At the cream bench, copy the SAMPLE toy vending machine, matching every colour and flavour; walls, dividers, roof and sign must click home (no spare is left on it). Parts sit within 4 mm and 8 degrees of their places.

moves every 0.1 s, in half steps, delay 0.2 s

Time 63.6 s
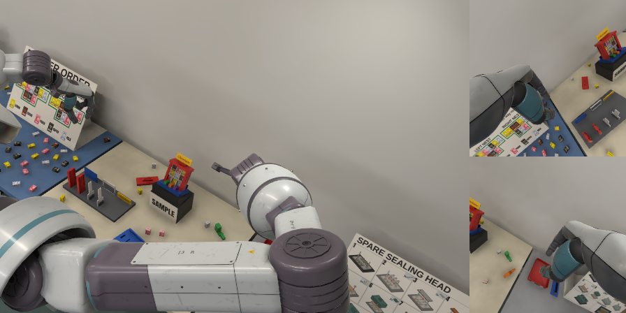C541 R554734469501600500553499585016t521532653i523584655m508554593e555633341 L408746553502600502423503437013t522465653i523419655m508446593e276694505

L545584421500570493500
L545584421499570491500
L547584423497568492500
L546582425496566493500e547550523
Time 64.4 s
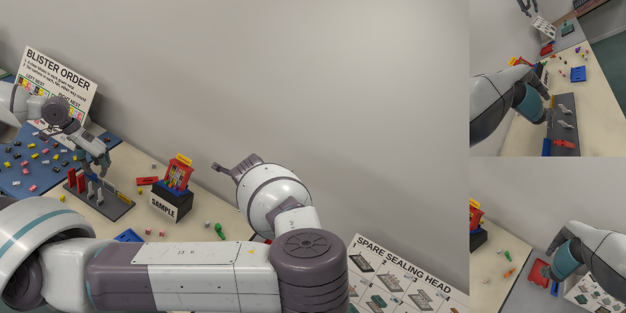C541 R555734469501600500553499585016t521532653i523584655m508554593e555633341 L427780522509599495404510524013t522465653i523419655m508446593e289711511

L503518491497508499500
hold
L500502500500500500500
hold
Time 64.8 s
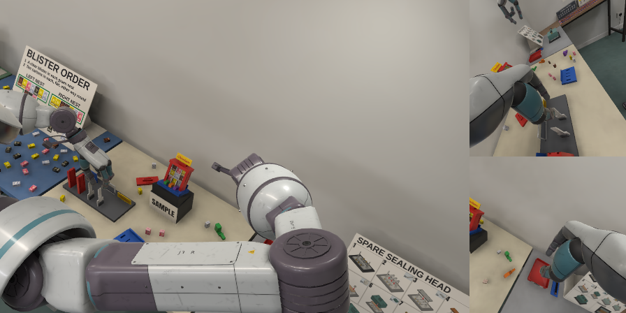C541 R554734469501600500553499585016t521532653i523584655m508554593e555633341 L428784519510599493406511533013t522465653i523419655m508446593e292715511

hold
L500500500
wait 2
L501506502t500497500i501505500
L501510502t500495500i501506500
L501518504i501507500
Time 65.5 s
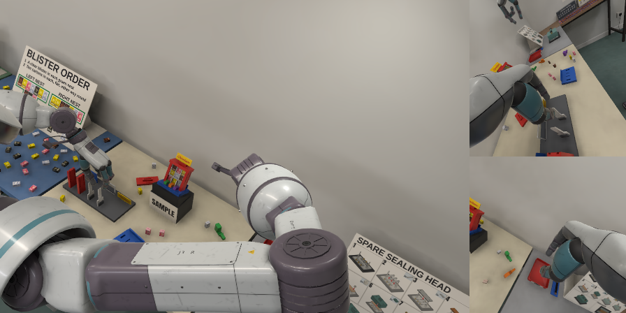C541 R555734469501600500553499585016t521532653i523584655m508554593e555633341 L428785520510599494406511533012t522465653i523419655m508446593e292715511

L501524504t499495500i500506500
L501530502t499495500i500506500
L500530500t500495500i501507500
L500524500t500495500i501507500
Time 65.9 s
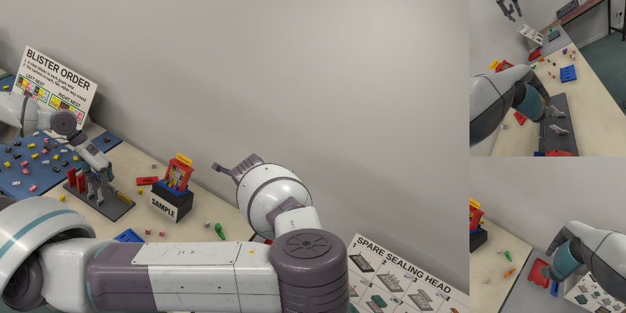C541 R555734469501600500553499585016t521532653i523584655m508554593e555633341 L429789520510599494406511532003t521459653i524427655m508446593e293717511

L500518500t500495500
L500510500t500495500
Lt500497499i500504499
Lt501492497i502511496m500500497
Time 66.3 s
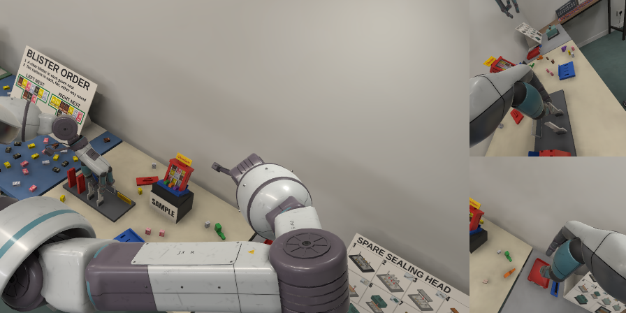C541 R555734469501600500553499585016t521532653i523584655m508554593e555633341 L429794520510599494406511532000t521454654i525433656m508446593e294719511

Lt502486494i503518493m500501496
Lt502483494i503518493
Lm500500496
Lm500500496
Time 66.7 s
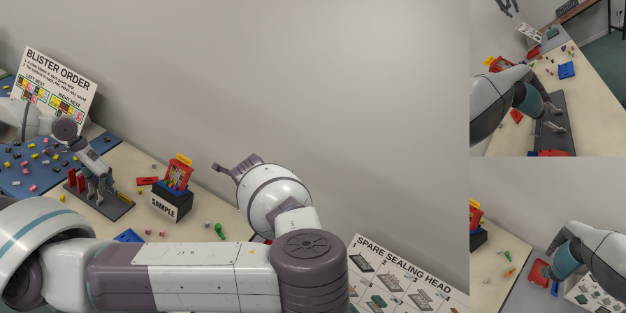C541 R555734469501600500553499585016t521532653i523584655m508554593e555633341 L429794520510599494406511532000t521453653i525436655m509446590e293719510

Lm500500496
Lt503483494m500500496
L500494500
L500486500m500500496
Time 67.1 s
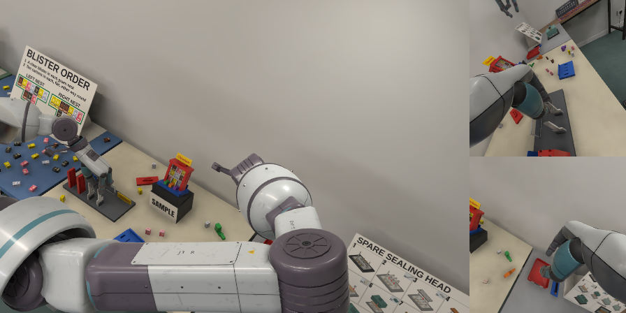C541 R555734469501600500553499585016t521532653i523584655m508554593e555633341 L429794520510599494406511532000t521453653i525436655m509446585e293719510

L500466500
L502448496m500499497
L513440484e502476511
L528446466500502500500
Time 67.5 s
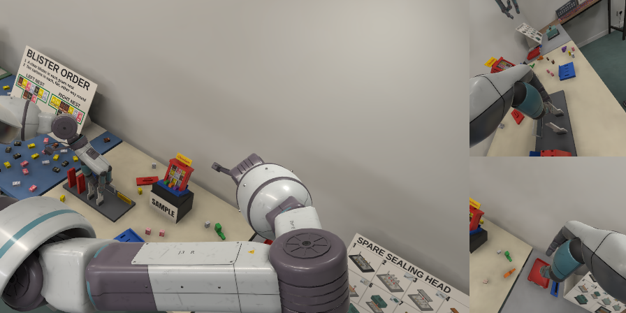C541 R555734469501600500553499585016t521532653i523584655m508554593e555633341 L429789520510599494406511532000t521453653i525436655m509446581e292717511

L548466443500506500500m500499499
L565490422500510500500
L576506410500510500500
L582512403500510500500
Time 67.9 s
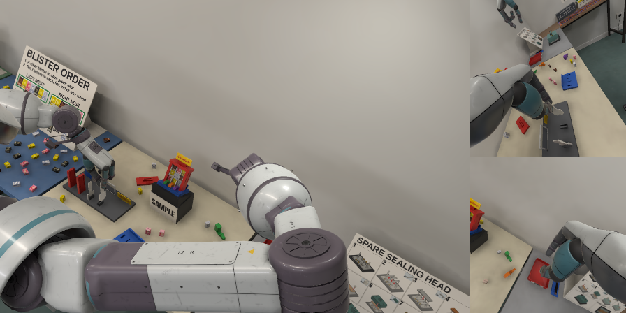C541 R554734469501600500553499585016t521532653i523584655m508554593e555633342 L436780511510599494407511535000t521453653i525436655m509445579e299718514

L581516402500510500500e586546519
L574520409500510500500e585542515
L557526427500508500500
L542530448499506498500
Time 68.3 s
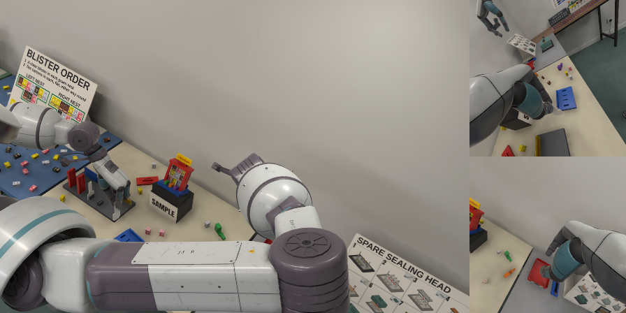C541 R555734469501600500553500585016t521532653i523584655m508554593e555633342 L453783491509599493410511542000t521453653i525436655m509444579e316727518

L523530473
L508524490
L501516497
hold
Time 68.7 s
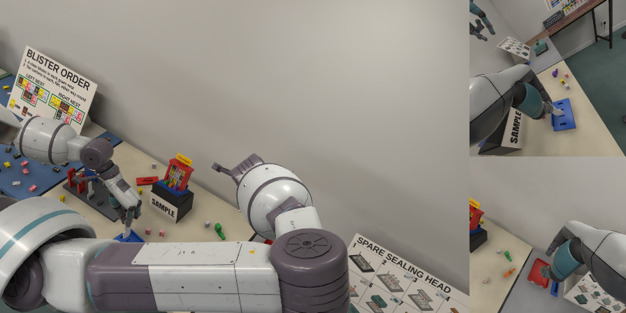C541 R555734469501600500553499585016t521532653i523584655m508554593e555633341 L461789482508599492411511545000t521453653i525436655m509444579e323733518

L500502500
hold
hold
hold
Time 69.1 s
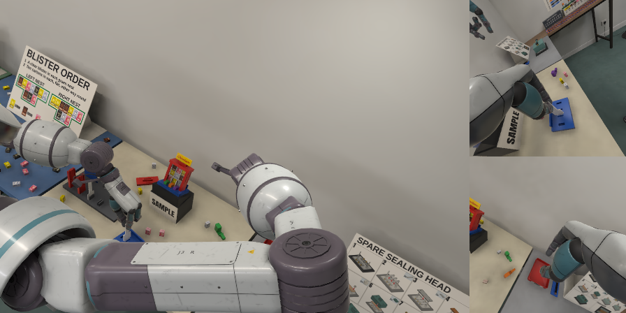C541 R555734469501600500553499585016t521532653i523584655m508554593e555633341 L461790482509599492411511545000t521453653i525436655m509444579e323734517

hold
L501500502
L501502502501498502500
L501504502
L503506501501498502500
L501506502
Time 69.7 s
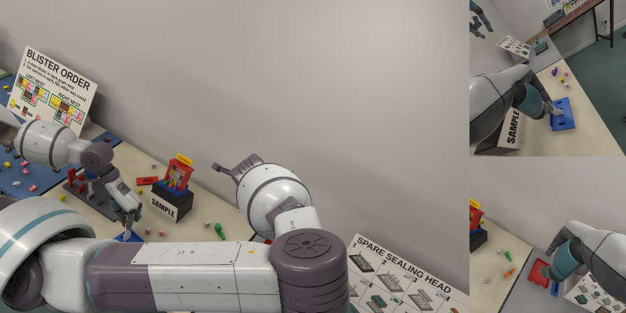C541 R555734469501600500553499585016t521532653i523584655m508554593e555633341 L461791482508599493411511544000t521453653i525436655m509444579e324734517

L501504502
hold
hold
hold
hold
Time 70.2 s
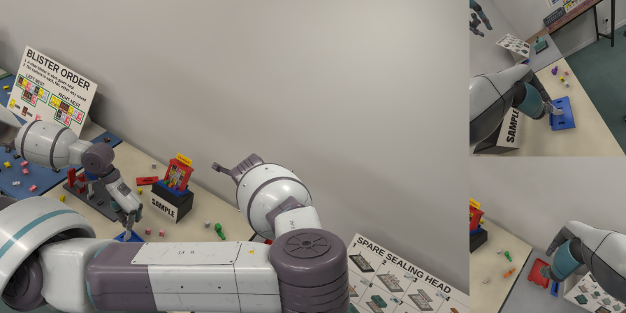C541 R555734469501600500553499585016t521532653i523584655m508554593e555633341 L461792482508599493411510544000t521453653i525436655m509444579e324734517

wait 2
L499500498
L499502498
L501504497
L502504499
L500506500t504483494
L500506500
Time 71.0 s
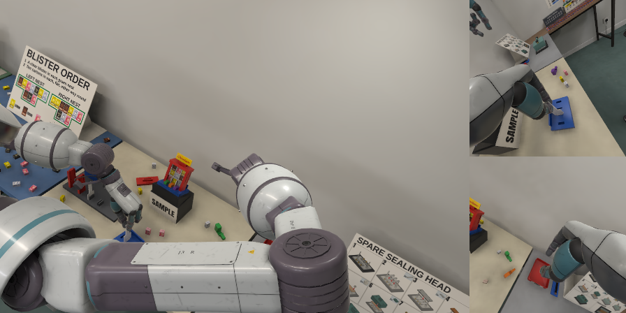C541 R555734469501600500553499585016t521532653i523584655m508554593e555633341 L461792482508599493411510544000t521453653i525436655m509444579e324735517

L500506500
L500506500
L500506500
L500506500
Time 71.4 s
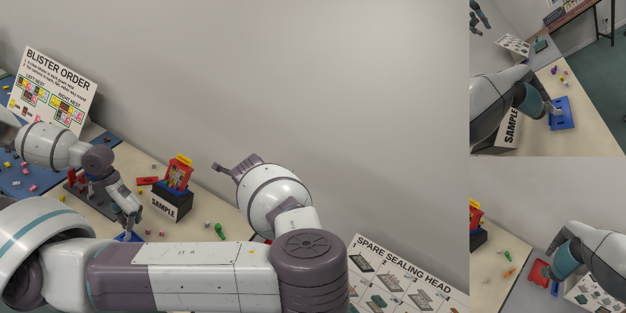C541 R555734469501600500553499585016t521532653i523584655m508554593e555633341 L461793482508599493411510544000t521453653i525436655m509444579e324735517

L500506500
L500508500
L500500500
hold
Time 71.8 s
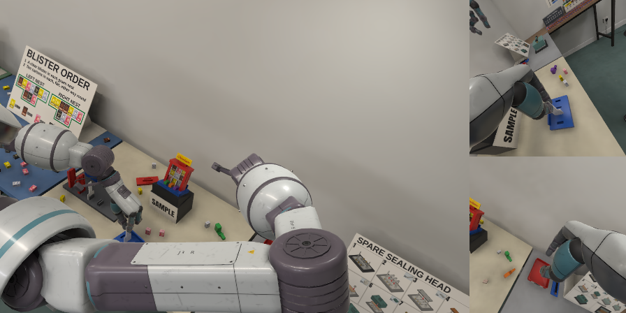C541 R554734469501600500553499585016t521532653i523584655m508554593e555633341 L461794482508599493411510544000t521452653i525436655m509444579e324735517

hold
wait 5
R502500499
R504498495
R505498494500502500500
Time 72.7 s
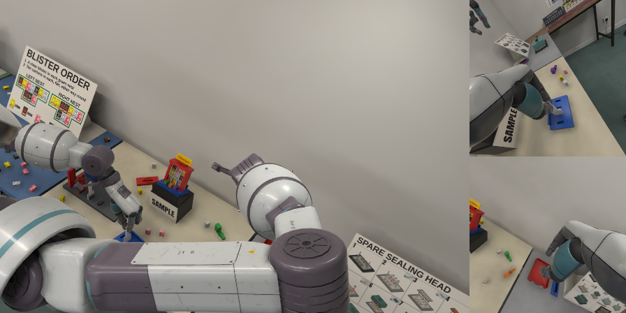C541 R555734469501600500553499585016t521532653i523584655m508554593e555633341 L461794482508599493411510544000t521453653i525436655m509444579e324735517

R508496490
R509496489499502498500e498500487
R513496487501502497500e496496483
R514494485501504497500e496498483
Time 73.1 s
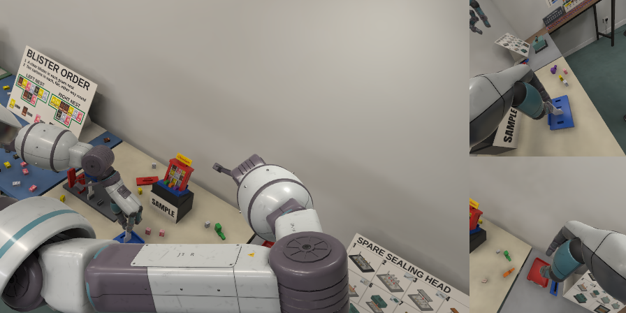C541 R556734467501600500553499584016t521532653i523584655m508554593e554633339 L461794482508599493411510544000t521453653i525436655m509444579e324735517

R515494483e495498482
R515494480500504500500e495502479
R518494476500504500500e495504475
R518494473499504498500e494502470
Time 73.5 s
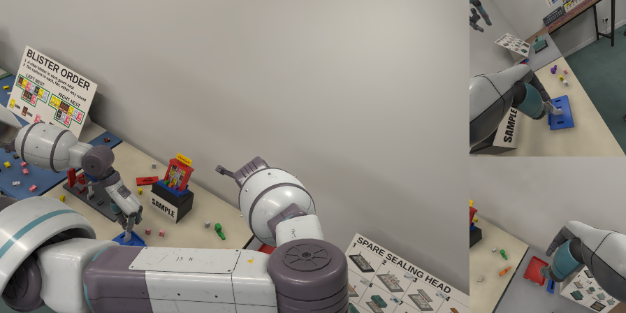C541 R559732464502600500555498583016t521532653i523584655m508554593e553633335 L461794482508599493411510544000t521453653i525436655m509444579e324736517

R518494473499504498500e494502473
R518494473499506498500e494504470
R519494470500506500500e493508468
R519494470500506500500e493510468
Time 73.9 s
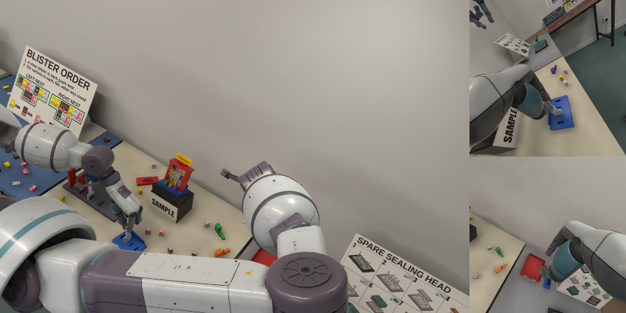C541 R563731459503600500558498581016t521532653i523584655m508554593e552635328 L461794482508599493411510544000t521453653i525436655m509444579e324735517

R518496469e492510467
R516498467500504500500e491508465
R515498468502506499500
R513500469500506500500
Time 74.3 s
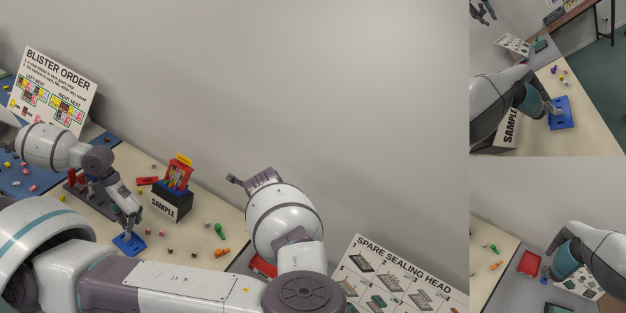C541 R567730452503600501561498579016t521532653i523584655m508554593e551637321 L461794482508599493411510544000t521453653i525436655m509444579e324736517

R511504471500504500500
R510502472501504502500e492520467
R508504473501504502500e491518470
R505506475499504503500e494522470
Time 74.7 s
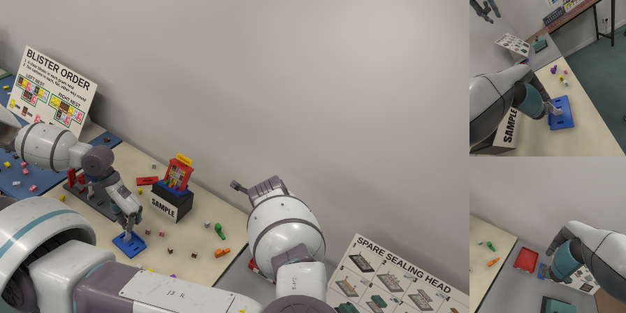C541 R569730446503600502564497577016t521532653i523584655m508554593e549642313 L461794482508599493411510544000t521453653i525436655m509444579e324735517

R501508477499504503500e496532473
R498508479502502503500e495532475
R495514482e496534476
R494510487502500503500e497536478
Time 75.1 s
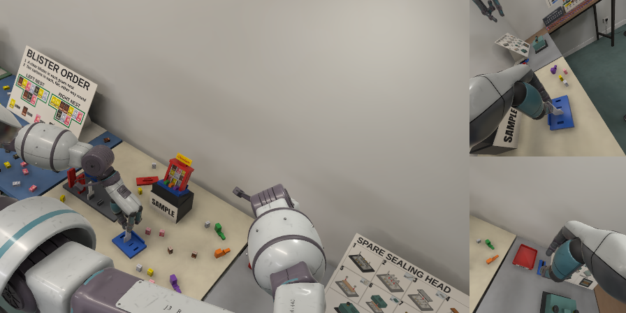C541 R570731441501600502566498575016t521532653i523584655m508554593e548648307 L461794482508599493411510544000t521453653i525436655m509444579e324735517

R490512490502500506500e499540484
R488512493e499540481
R486514497501498504500e502546489
R482514502502496506500e502546489
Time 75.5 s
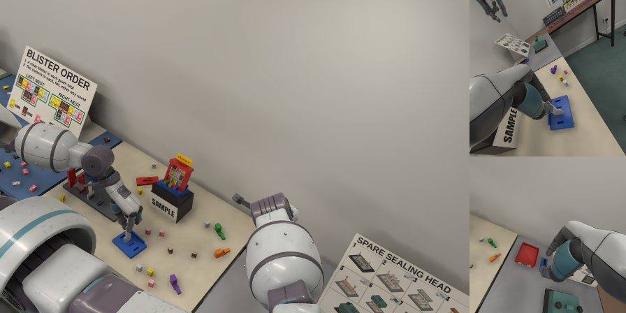C541 R568734438497600504566498575016t521532653i523584655m508554593e548656302 L461794482508599493411510544000t521453653i525436655m509444579e324735517

R479514505502496506500e503546493
R474516508501496504500e505546497
R473512514502494503500e504544502
R471510517502492503500e504544507
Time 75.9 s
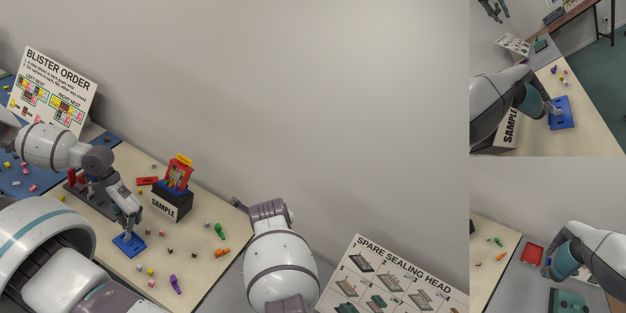C541 R564737439494600505564500577016t521532653i523584655m508554593e548665301 L461794482508599493411510544000t521453653i525436655m509444579e324735517

R470514520502492503500e510540508
R470508523502492503500e509536513
R466508525501490504500e510540515
R465506526501490504500e510540518
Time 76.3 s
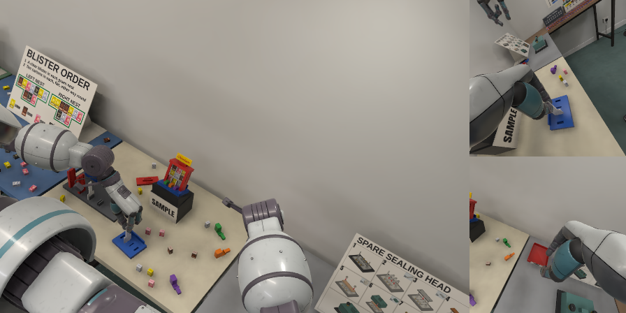C541 R558739442491599507560500580016t521532653i523584655m508554593e550674303 L461794482508599493411510544000t521453653i525436655m509444579e324735517

R463504527501490502500e511534519
R461502529501488502500e511530524
R460502530501488502500e512524525
R460504530501488502500e513520530
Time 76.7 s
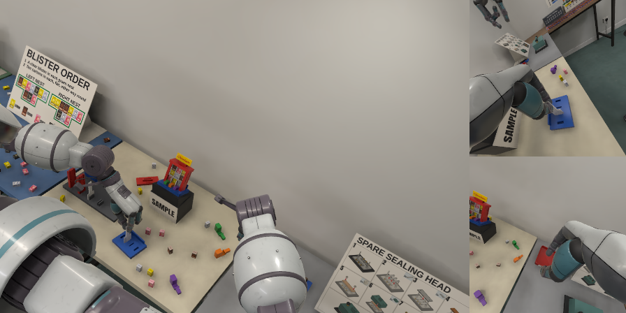C541 R550740448489599507554501584016t521532653i523584655m508554593e552681307 L461794482508599493411510544000t521453653i525436655m509444579e324735516

R463498530502486499500
R464496529500486500500 Lt505483494
R463496527500488500500e512516535
R463496527499488498500e514508534
